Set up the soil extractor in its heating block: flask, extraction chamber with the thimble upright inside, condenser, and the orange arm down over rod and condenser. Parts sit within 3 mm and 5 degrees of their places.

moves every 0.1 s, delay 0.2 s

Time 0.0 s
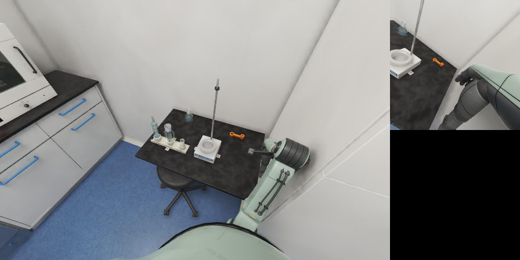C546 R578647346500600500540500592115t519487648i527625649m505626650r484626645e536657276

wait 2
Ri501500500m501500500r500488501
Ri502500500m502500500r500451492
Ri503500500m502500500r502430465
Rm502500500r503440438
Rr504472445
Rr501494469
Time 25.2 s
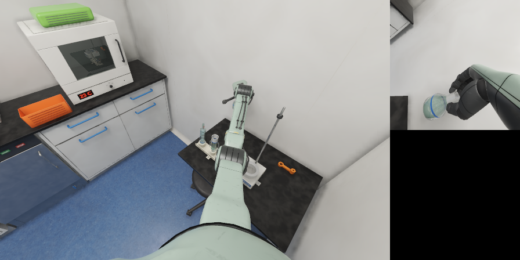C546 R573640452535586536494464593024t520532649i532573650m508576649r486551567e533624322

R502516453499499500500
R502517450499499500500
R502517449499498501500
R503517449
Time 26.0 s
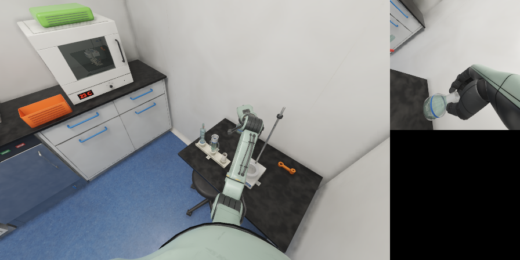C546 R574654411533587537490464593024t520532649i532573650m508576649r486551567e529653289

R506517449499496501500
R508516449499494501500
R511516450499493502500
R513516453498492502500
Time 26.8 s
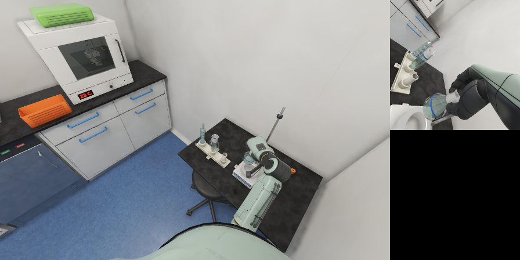C546 R581668369524588541474465590024t520532649i532573650m508576649r486551567e526664262

Rt502517495i497490497m500495498r500501500
R500501499
hold
hold
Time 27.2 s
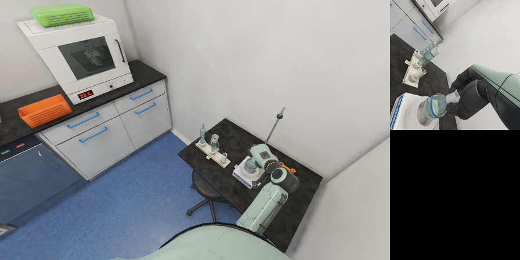C546 R582672365522588541472465590024t520532649i531574650m508576649r486552567e525664260

hold
hold
R500503501498500499500
R500506502497500498500
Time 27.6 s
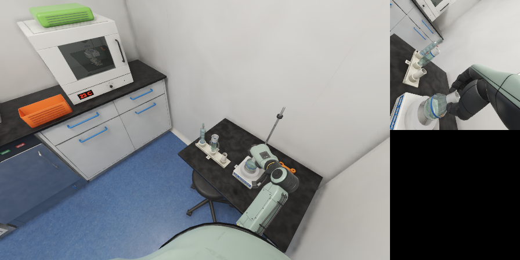C546 R582672365522588541472465590024t520532648i530574650m508576649r486552567e525664260

R500506503497500498500
R500506503498501498500
R500506501499501499500
R500508499
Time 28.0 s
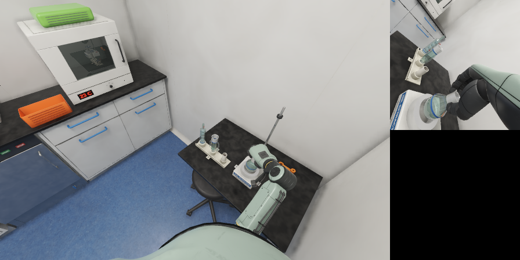C546 R582675366525589537472470591024t520532648i530574650m508576649r486552567e525664261

R500509499
R500509500
R500509500
R499510500
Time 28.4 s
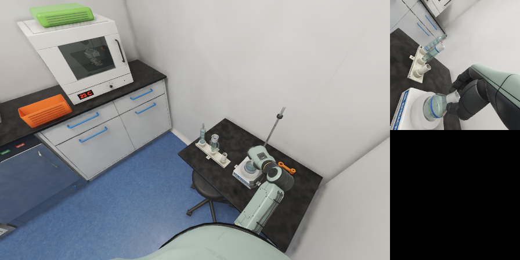C546 R582678366525590537472470591024t520532648i530574650m508576649r486552567e524664261

R500510500t500517496
R500509500
R500506500
R500504500
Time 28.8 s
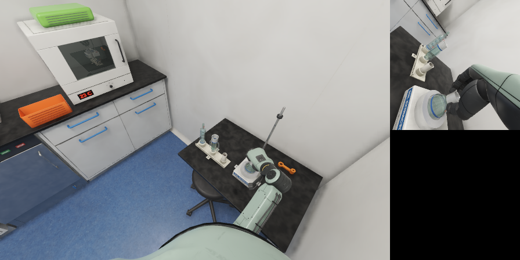C546 R582683366525590537472470591024t519531648i530574650m508576649r486552567e523665260

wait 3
R500501500t501509498i499495499m500497499
R500500500t501500500i500499500m500499500
Rt500499500i500501500m500501500
R500500500
Rt500500499i500501500m500501500
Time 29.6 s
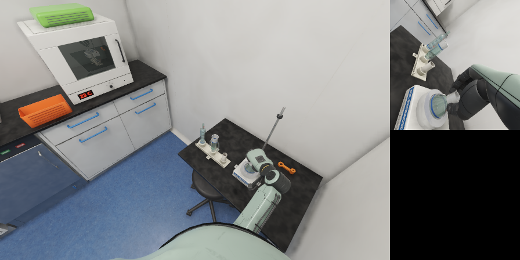C546 R582684366525590537472470591027t519530649i531575650m508578649r486552567e523665259

Rt500499500i500501500m500501500
Rt500495500i500505500m500505500r500500501
Rt500492500i500513499m500509500r500498505
Rt501491500i500514499m500511500r500499506
Rt501491500i500514500m500512500r500499506
R500494500t501490500i500511500m500511500r500499506
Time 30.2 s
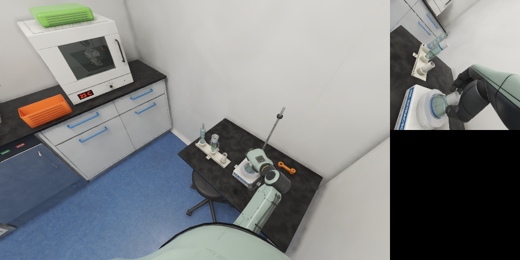C546 R582684366525590537472470591045t519522648i531586650m508587649r486551572e523665259

R500487500t500491500i500509500m500510500r500498505
R494478504499498500500t500495500m500506500r500498505
R486471509499495500500t500499500
R476472516498491500500
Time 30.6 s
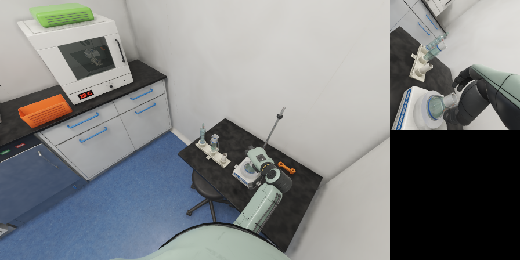C546 R581678367525590537471471591068t519512648i531599650m508599649r486549578e524664261

R467477523497487501500
R463483528496485501500
R461488531496485501500
R461493533496485501500
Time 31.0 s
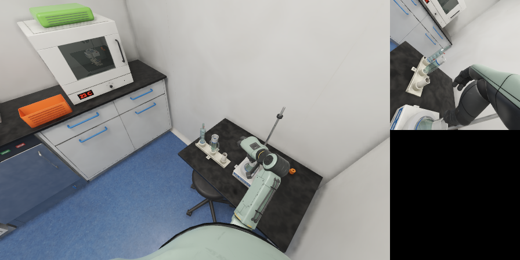C546 R567668376518591537455474586068t519513648i531599650m508600649r486548580e528661271

R461496533496485500500
R462499534496485500500
R462501534496485500500
R465502532496486500500
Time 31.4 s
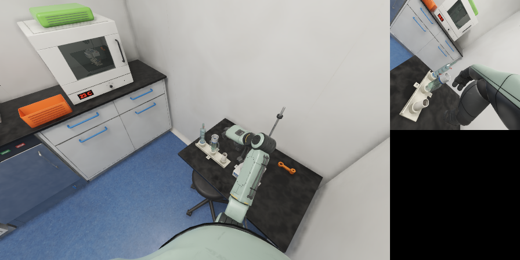C546 R550666391510594534437480575068t519513648i531599650m508600649r486548580e530655285

R468503530497487499500
R476503523498490499500
R484502515499494500500
R492501507499497500500
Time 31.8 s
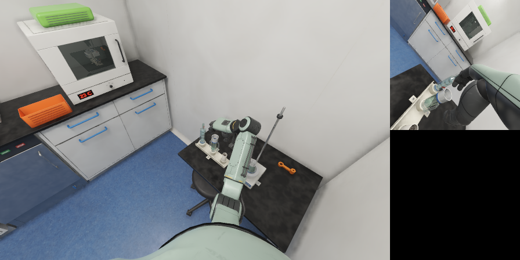C546 R536667404506595529423485563068t519513648i531599650m508600649r486548580e529648298

R497501502
hold
hold
hold
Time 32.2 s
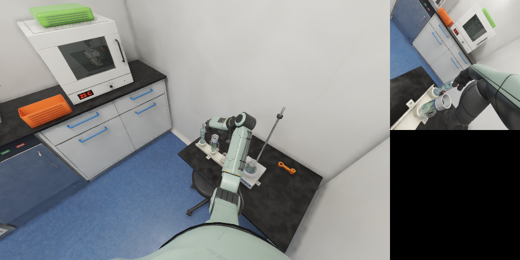C546 R534668406505596529422486561068t519513648i531599650m508600649r486548580e529647300

R501506500501500501500t500504500i500497500m500498500
R501513500t500506500i500495500m500495500
R501518500t500506500i500495500
R500518500501500500500t500504500i500495500m500495500
R500517499t500504500i500495500m500495500
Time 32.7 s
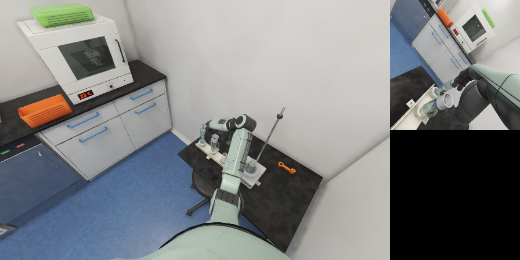C546 R534671406504595529422485560060t520517648i531596650m508597650r486548580e529648299

R500513499i500495500m500495500
R500506500t500503500i500496500m500496500
Rt500503500i500496500m500496500
Rt500504500i500496500m500496500
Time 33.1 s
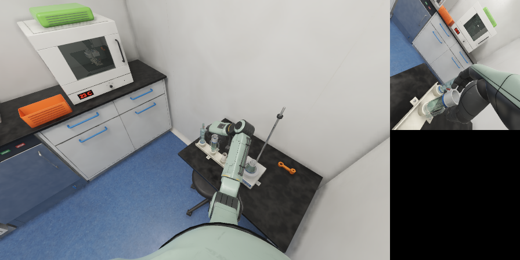C546 R534678406504595530422484560050t520521648i531590650m508591650r486548580e528649297

Rt500504500i500496500m500496500
Rt500504500i500496500m500496500
Rt500504500i500496500m500496500
Rt500504500i500496500m500496500
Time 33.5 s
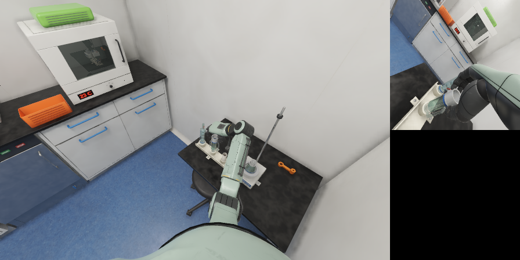C546 R534678406504595530422484560041t520525649i530585650m508586650r486548580e528649297

Rt500499500i500496500m500496500
Rt500502500i500499500m500499500
Rt500509498i500498499m500498499r500500497
R500501500t501516497i499496499m500496498r500500496
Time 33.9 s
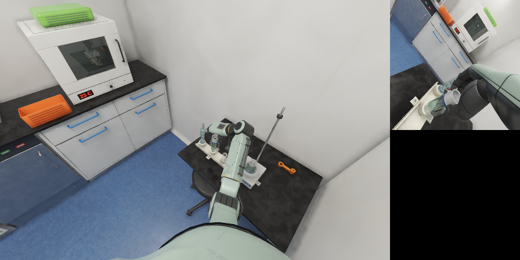C546 R534678406504595530422484560037t520526649i531581650m508582650r486548580e528649297

Rt501516497i499494499m500494498
R500499500i499493499m500492498r500500496
R500492500i499492498
R500483500r500500497
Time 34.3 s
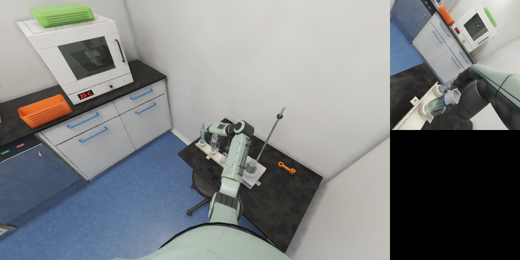C546 R534678406504595530422484560034t520529648i530582650m508583650r487548576e528649297

R501475499r500501497
R505470497500501500500
R515467490500502500500t501515497r500501497
R526466483499503500500
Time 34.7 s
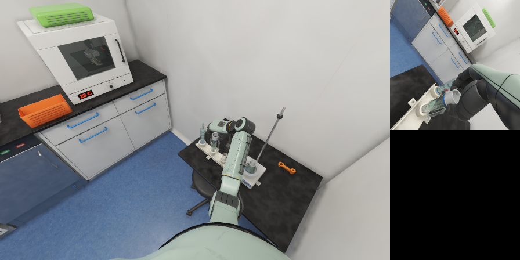C546 R534670406504595530422484561034t520528649i530581650m508582650r486549572e529648299

R532465478499504501500r500501497
R534465476499505501500
R535467475499506501500
R536469474499506500500r500502499
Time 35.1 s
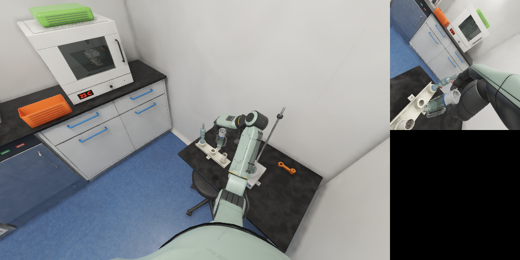C546 R546655398505595530425484565034t520528649i530581650m508582650r486550569e536646298

R536472472498507500500
R537474470498508501500
R538480467499510501500
R539487465499511500500
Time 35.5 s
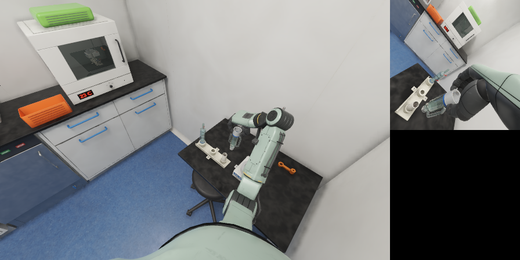C546 R562642385508596528433484572034t520528649i530581650m508582650r486552567e545644295

R536493466498511500500
R531497470499511501500
R521504480499508501500
R511508489499504500500
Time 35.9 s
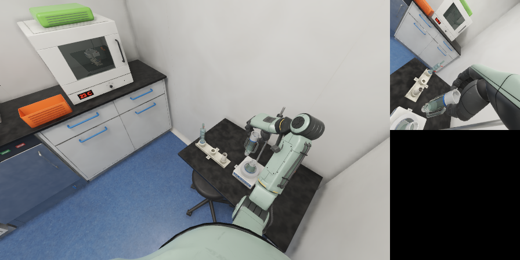C546 R578636370511596526446485582034t520528649i530581650m508582650r486552567e551646288

R504506496
R501502499
hold
hold
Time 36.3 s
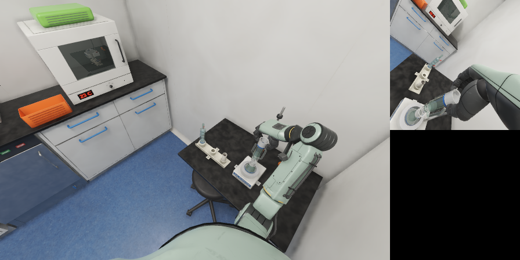C546 R582639366512596524450485585034t520528649i530581650m508582650r486552567e551647285

hold
hold
R499504501500501497500
R498507501500501496500
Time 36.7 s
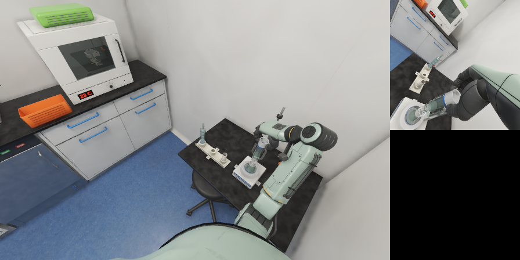C546 R582639366512596524450485585034t520528649i530581650m508582650r486552567e551647285

R498508501499500497500
R499508501
R500510500
R500511500
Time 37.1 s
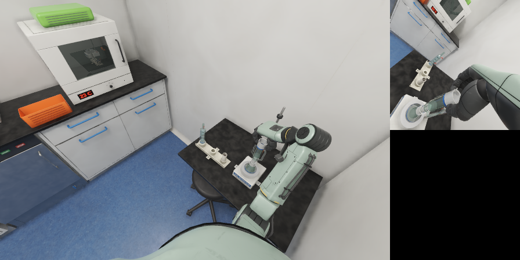C546 R582642366517596523450488586034t520528649i530581650m508582650r486552567e548649285

R500512499
R500512499
R500508500
R500504500
